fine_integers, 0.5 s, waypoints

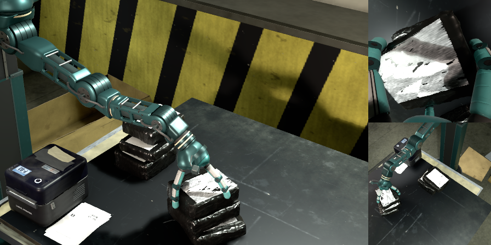R 797 32 954, 24 0 -97, -95 -19 -24, 148, tips 0 -89 150, 71 41 153, -85 49 143. Camera 1447 -1010 1909, -49 71 -51, 81 58 4
79722,3203,95423,-22934,18879,-2813,14780,0,-8871,15029,7121,4111,15287,-8530,4925,14252

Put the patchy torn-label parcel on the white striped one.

79264,3234,99208,-22959,18809,-2854,14780,0,-10849,13456,9445,5414,13677,-9328,5382,13808
